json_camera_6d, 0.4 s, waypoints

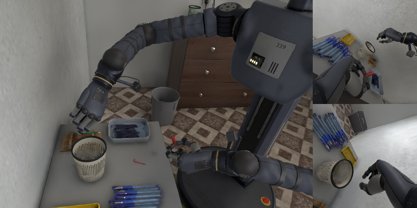R -221 69 642, -66 67 35, 17 58 -79, 5, tips 15 33 124, 16 61 126, 7 44 75, -10 40 66, -22 39 60. L 53 130 719, -54 -36 76, 82 -43 38, 0, tips 18 -35 106, 19 -55 108, 6 -44 64, -10 -42 58, -21 -41 52. Camera 1263, 10 -81 -58
{"right": {"position": [-0.221, 0.069, 0.642], "rotation": [0.732, 0.463, 0.500, 0.171, 0.585, -0.793], "gripper": 0.005, "thumb": [0.015, 0.033, 0.124], "index": [0.016, 0.061, 0.126], "middle": [0.007, 0.044, 0.075], "ring": [-0.010, 0.040, 0.066], "little": [-0.022, 0.039, 0.060]}, "left": {"position": [0.053, 0.130, 0.719], "rotation": [-0.190, -0.829, -0.527, 0.821, -0.428, 0.377], "gripper": 0.000, "thumb": [0.018, -0.035, 0.106], "index": [0.019, -0.055, 0.108], "middle": [0.006, -0.044, 0.064], "ring": [-0.010, -0.042, 0.058], "little": [-0.021, -0.041, 0.052]}}

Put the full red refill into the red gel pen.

{"right": {"position": [-0.256, 0.084, 0.796], "rotation": [0.698, 0.495, 0.518, 0.171, 0.587, -0.791], "gripper": 0.004, "thumb": [0.015, 0.033, 0.124], "index": [0.015, 0.060, 0.126], "middle": [0.007, 0.043, 0.074], "ring": [-0.010, 0.040, 0.066], "little": [-0.022, 0.039, 0.060]}, "left": {"position": [0.053, 0.130, 0.719], "rotation": [-0.190, -0.829, -0.527, 0.821, -0.428, 0.377], "gripper": 0.000, "thumb": [0.019, -0.039, 0.105], "index": [0.020, -0.051, 0.106], "middle": [0.006, -0.044, 0.065], "ring": [-0.010, -0.042, 0.057], "little": [-0.022, -0.041, 0.052]}}
